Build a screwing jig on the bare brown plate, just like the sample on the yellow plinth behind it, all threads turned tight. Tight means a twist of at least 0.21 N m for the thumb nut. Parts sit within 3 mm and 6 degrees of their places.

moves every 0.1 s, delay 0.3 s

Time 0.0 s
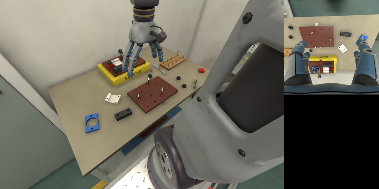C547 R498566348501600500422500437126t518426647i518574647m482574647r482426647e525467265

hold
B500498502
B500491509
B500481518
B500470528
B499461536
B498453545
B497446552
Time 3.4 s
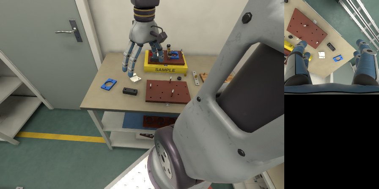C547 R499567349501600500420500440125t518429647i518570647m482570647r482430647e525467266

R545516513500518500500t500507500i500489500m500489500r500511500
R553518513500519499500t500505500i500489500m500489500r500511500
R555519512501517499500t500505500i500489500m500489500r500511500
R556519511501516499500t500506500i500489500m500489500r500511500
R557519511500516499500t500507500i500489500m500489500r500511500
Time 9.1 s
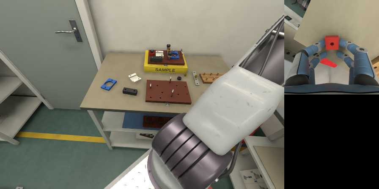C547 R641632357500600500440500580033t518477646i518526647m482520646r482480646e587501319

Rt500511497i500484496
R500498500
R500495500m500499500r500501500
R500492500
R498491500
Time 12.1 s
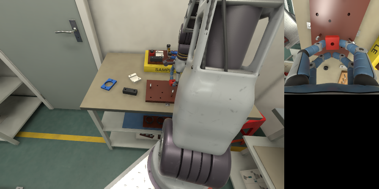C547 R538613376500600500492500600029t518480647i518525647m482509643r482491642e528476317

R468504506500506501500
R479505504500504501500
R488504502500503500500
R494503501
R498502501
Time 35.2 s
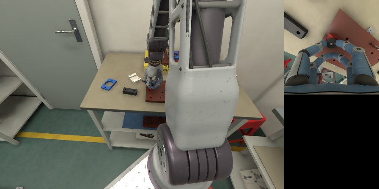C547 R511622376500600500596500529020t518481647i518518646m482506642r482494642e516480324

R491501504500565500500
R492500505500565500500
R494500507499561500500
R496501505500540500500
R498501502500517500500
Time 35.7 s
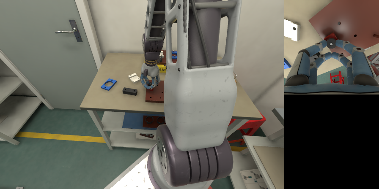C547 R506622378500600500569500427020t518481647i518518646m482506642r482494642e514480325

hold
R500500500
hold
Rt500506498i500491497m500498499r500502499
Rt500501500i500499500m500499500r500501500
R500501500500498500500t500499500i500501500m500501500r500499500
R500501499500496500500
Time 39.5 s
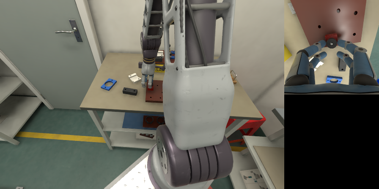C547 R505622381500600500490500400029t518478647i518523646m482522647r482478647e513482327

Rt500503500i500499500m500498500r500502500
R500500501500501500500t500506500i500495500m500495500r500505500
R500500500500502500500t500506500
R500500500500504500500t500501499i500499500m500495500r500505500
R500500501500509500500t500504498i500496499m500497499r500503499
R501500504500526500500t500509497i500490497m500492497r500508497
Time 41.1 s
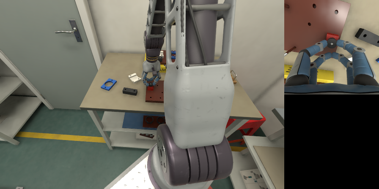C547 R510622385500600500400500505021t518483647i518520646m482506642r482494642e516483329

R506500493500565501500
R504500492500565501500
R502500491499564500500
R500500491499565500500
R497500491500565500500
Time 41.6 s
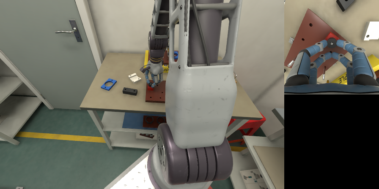C547 R514622382500600500461500592021t519483647i518519647m482506642r482494642e518482328

R495500492500565500500
R494500493500565500500
R493500495500565501500
R492500496500565501500
R491500498500565500500
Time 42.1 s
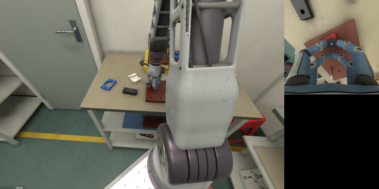C547 R513622377500600500565500576021t519483647i518519646m482506642r482494642e517480325

R490500500500565500500
R491500503500565500500
R492500505500565500500
R493500506500565500500t500513495i501484494m500497499r500503499
R494500507500561501500
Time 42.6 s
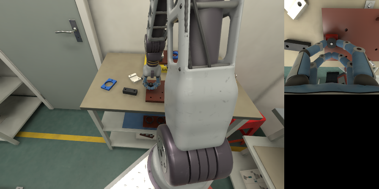C547 R508622376500600500597500475021t519482647i518519646m482506642r482494642e515480325

R497500505500540501500i501485494
R499500502500517500500
hold
Ri501485495
Ri501485495
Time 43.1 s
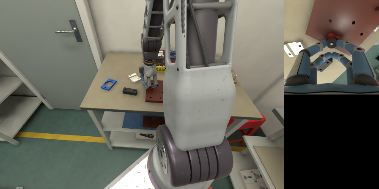C547 R505622379500600500540500408021t518482647i518519646m482506643r482493643e514481326

Rt500506498i501492497m500498499r500502499
R501500500500499500500t499500500i500499500m500499500r500501500
R501500500500498500500t500499500i500501500m500501500r500499500
R501500499500496500500m500501500r500499500
R501500498500484500500t501500500i500501500m500501500r500499500
R503500495500464500500t500499500i500501500m500502500r500498500
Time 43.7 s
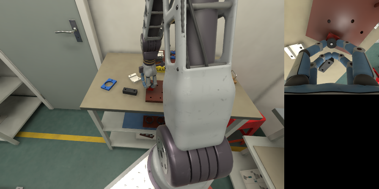C547 R505622379500600500540500408023t518481647i518520647m482507643r482493643e514481326

R505500494500447500500t500496499i500505499m500505500r500495500
R508500494500438499500t500496499i500505500m500510502r500490502
R509500496500436499500t500498499i500503500m500511503r500489503
R510500497500435499500t500501500i500500501m500509503r500491503
R510500500500435500500t500501500i500498500m500506502
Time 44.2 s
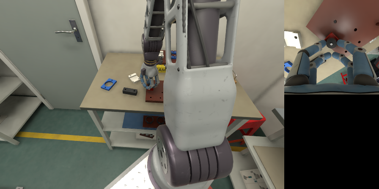C547 R507622377500600500581500442030t518478647i518523646m482510643r482489643e515480325

R510500502500435500500i500497500r500497501
R509500505500436500500
R507500506500436499500m500501500
R506500508500435499500
R504500508500435500500r500499500
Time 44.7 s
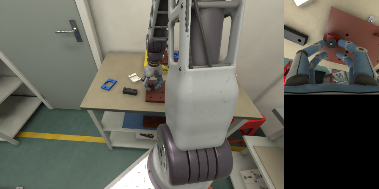C547 R512622377500600500588500548030t518477647i518523647m482521646r482479646e517480325

R503500510500435500500
R500500510501436500500
R498500509501436499500
R496500509500435499500
R494500508500435499500
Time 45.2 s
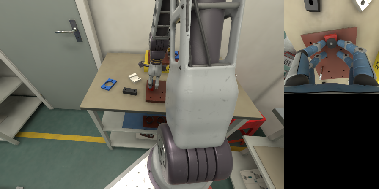C547 R514622381500600500496500600029t518477647i518523647m482522646r482478646e518482327

R492500506500435500500
R491500504500436500500
R491500503500436500500
R490500501500436500500
R490500498500435500500
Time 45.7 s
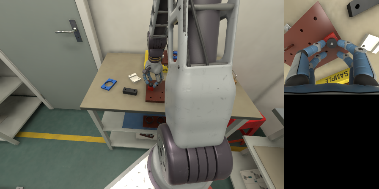C547 R511622385500600500409500540029t518477647i518522647m482522646r482477646e516483329

R491501496500435499500
R492500494501435499500
R493500492501436500500
R496499491500436500500
R498500493500449500500
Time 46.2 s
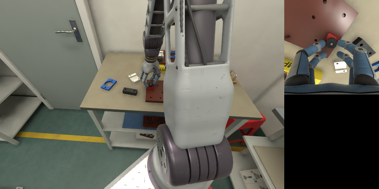C547 R507623384500600500423500436029t518477647i518523647m482522646r482477646e514483329

R499500496500472500500
hold
hold
hold
Rt500503500i500496500m500497500r500503500
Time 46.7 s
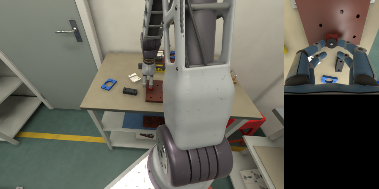C547 R505622381500600500493500400029t518477647i518523647m482522646r482477646e513482327

R500500500500502500500t500505500i500495500m500496500r500505500
R500500500500504500500t500505500i500495500m500496500
R500500501500509500500t501500500i500500499m500496500r500505500
R501500504500526500500t500503499i500495498m500497499r500503499
R503501507500545500500t500508497i500489496m500492497r500508497
R505500508500558500500t500512495i500483494m500487494r500513494
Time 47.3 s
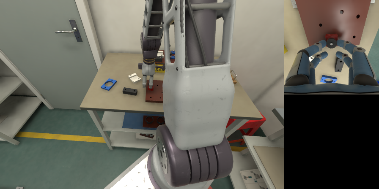C547 R505622381500600500489500401025t518480647i518521647m482518646r482482646e513482327

R506500507500563501500t500512496i500482494m500487495r500512495
R508500506500564501500i500482494r500508497
R509500505500565501500
R510500503499565500500
R510500500499565500500
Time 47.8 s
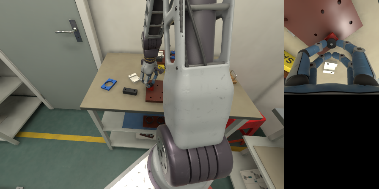C547 R507623384500600500418500443021t518482646i518519646m482506642r482493642e515483329

R510500498500564500500
R509500496500564500500
R508500494500565500500
R506500493500565501500
R505500491500565501500
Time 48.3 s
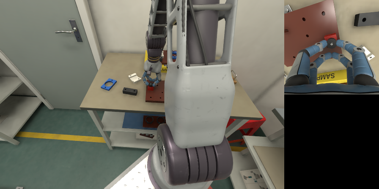C547 R512622384500600500412500548021t518482646i518519646m482506642r482493642e517483329

R503500490500565500500
R500500490500565500500
R498500491500564500500
R496500491500564501500
R494500492500565501500
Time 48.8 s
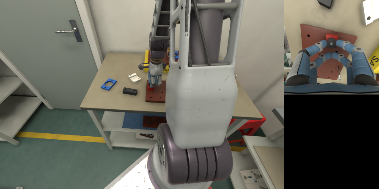C547 R514622380500600500505500600021t518482647i518518646m482506642r482493642e518481327

R493500493499565501500
R491500495499565500500
R490500498499565500500
R490500500500565500500
R491500502500565501500
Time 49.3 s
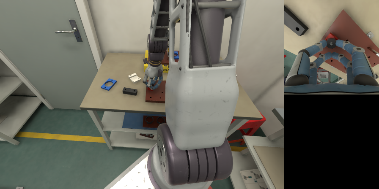C547 R511623377500600500592500540020t518481647i518518646m482506642r482493642e516480325

R491500504500565500500
R492501506500565500500
R494501507500560500500
R497500505500540501500
hold
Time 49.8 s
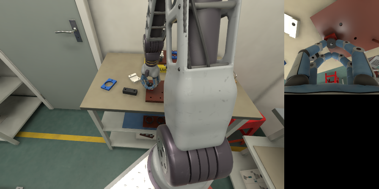C547 R507623377500600500576500435021t518482647i518518647m482506642r482493642e514481326

R500500501500503500500
hold
R500500500500500500500
Rt500506498i500491497m500498499r500502499
R500500500500499500500t499500500i500499500m500499500r500501500
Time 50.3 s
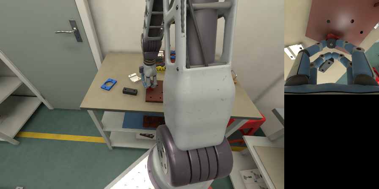C547 R506623379500600500539500408020t518482647i518518647m482506642r482493642e514481327

R500500500500498500500t500499500i500501500m500501500r500499500
R500500499500496500500
R501501498500484500500t501499500i500501500m500501500r500499500
R503501495500464500500t500499500m500502500r500498500
R505500494500447500500t500496499i500503499m500504500r500496500
R507499494500439500500i500503499
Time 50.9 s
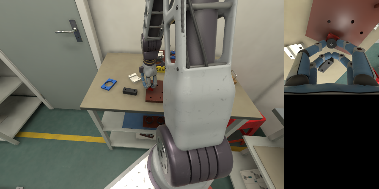C547 R506623379500600500542500409024t518480647i518520647m482507642r482492642e514481326

R509500496500436500500i500502500
R510501497501436500500t500501500m500507502r500493502
R510501500501436499500i500499500m500509503r500491503
R509500502500436499500i500499500m500509503r500491503
R509500504500436499500m500506502r500494502
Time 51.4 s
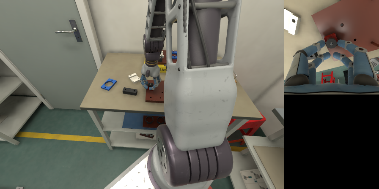C547 R509623376500600500598500481032t518476646i518523646m482511642r482488643e516480325

R508500506500436500500
R506500507500436500500m500502501r500498501
R505500509500436500500
R503499509500436499500
R501500510501436499500
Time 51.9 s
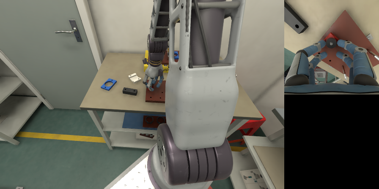C547 R513623378500600500561500579029t518477646i518523647m482521646r482479646e518481326

R498500509500436500500
R496500509500436500500
R494500508500436500500
R492500506501435499500
R492500505500436499500
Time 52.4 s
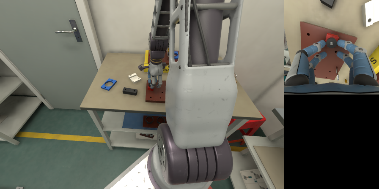C547 R514623382500600500457500590029t518477646i518523647m482522646r482478647e518482329

R491500503500436500500
R490500501500436500500
R490500498500436500500
R491500497501436499500
R492500495500436500500
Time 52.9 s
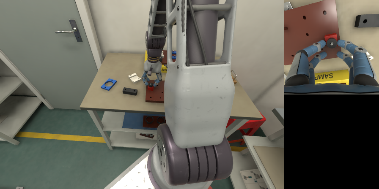C547 R510623385500600500400500502029t518477646i518523647m482522646r482478647e515483330

R493500493500436500500
R495500492500436500500
R497500493501449500500
R499500496500473500500
R500500498500492500500
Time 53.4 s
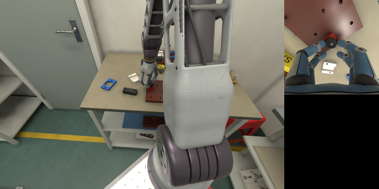C547 R506623383500600500454500411029t518477646i518523647m482522646r482478647e514482328

hold
hold
R500500500500501500500t500501500i500498500m500499500r500502500
R500500500500502500500t500504500i500495500m500496500r500505500
R500500501500504500500
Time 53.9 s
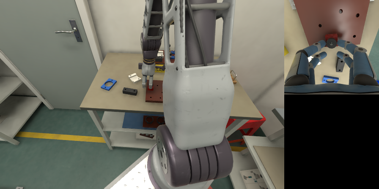C547 R505623381500600500487500401029t518477646i518523647m482522646r482478647e513482328

R500500502500509500500t500501500i500495500m500496500r500505500
R501500504500526500500t500499500i500500499m500496500r500504500
R503500506500545500500t500507498i500488496m500490497r500510497
R505501508499558500500t500515494i500478490m500481491r500519491
R507500507500562501500t500521491i500470486m500475487r500525486
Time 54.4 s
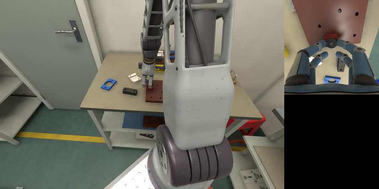C547 R505623382500600500478500402025t518479647i518520647m482518646r482483647e513482328

R508500506500564501500m500482491r500518490
R509499504500564500500i500470486r500516492
R510500502499564500500m500485493
R510500500500564500500
R510500498500564500500
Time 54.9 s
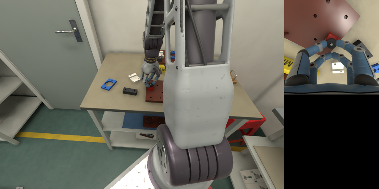C547 R508623385500600500406500467020t518482646i518518646m482506641r482495641e515483330

R509499496500564500500
R508500494500564501500
R506500492500564501500
R504499491500564500500
R502500490500564500500
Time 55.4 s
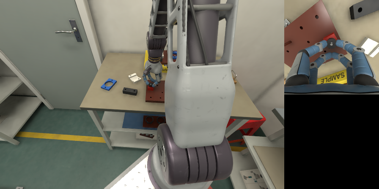C547 R513623384500600500428500569020t518482646i518518646m482506642r482495642e517482329

R500500490500564500500
R498500491500564501500
R496499491499564501500
R494499492500564501500
R493500494500564500500
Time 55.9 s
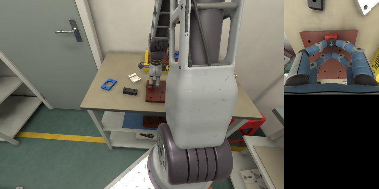C547 R514623379500600500530500596019t518482646i518518646m482506642r482495642e518481327

R492500495500564500500
R491499498499564501500
R500500500500500500500
hold
hold
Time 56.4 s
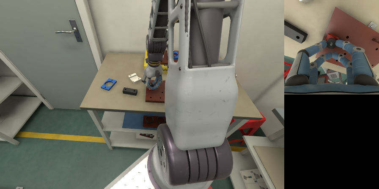C547 R510623376500600500598500518020t517482646i518517646m482506642r482495642e516480325

hold
hold
R500500500500501500500
R499500500500508500500t500528486i500461477m500475484r500525484
R498500500500515500500t500530485i500459475m500473482r500527482
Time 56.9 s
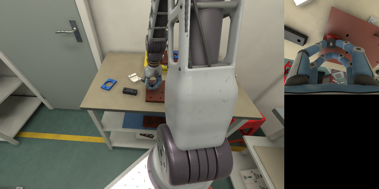C547 R511623376500600500596500528019t519482646i518517646m482506642r482495642e516480325

R497500500500519500500t500530484m500472481r500528481
R497500500500520500500i500459474
R497500500500521500500
R497500500500520500500
R498500500500513500500
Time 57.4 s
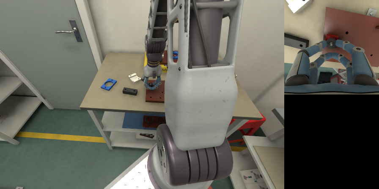C547 R510623376500600500600500505019t517482646i518517646m482505642r482496642e516480325

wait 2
R500499500t502523490i499467483m500478487r500521487
Rt501508497i500488496m500492496r500508496
Rt500499500i500500501m500500501r500500501
Ri500501500m500501500r500499500
hold
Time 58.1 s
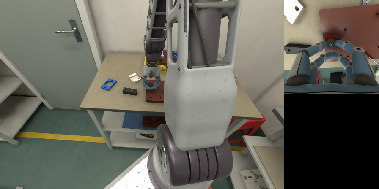C547 R509623376501600500599499488020t517481646i518518646m482506642r482495642e515480325

R500499499t500500499i500500499m500500499r500500499
R500497499t500498499i500502499m500502499r500498499
R500493500t501495500i500504499m500508501r500492501
R500488500t502494501i500505500m500512503r500487503
R502484501t502497501i500503501m500512504r500487504
